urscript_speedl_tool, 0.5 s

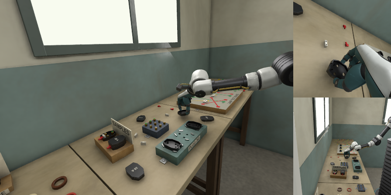R 183 333 747, 0 100 0, -38 0 93, 27, tips 15 18 124, 15 75 125, 7 44 67, -10 40 59, -21 40 54. Base. Camera 375, -3 30 95, 100 9 0

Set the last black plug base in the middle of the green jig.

speedl(in_tool([0.020, -0.178, -0.077, 0.00, -0.01, -1.00]), a=5)
rq_move(223)
set_thumb([0.000, 0.000, 0.000])
set_index([0.000, 0.000, 0.000])
set_middle([0.000, 0.000, -0.006])
set_ring([0.000, 0.002, -0.003])
set_little([-0.001, 0.003, -0.006])
set_base([0.000, 0.000, 0.000])
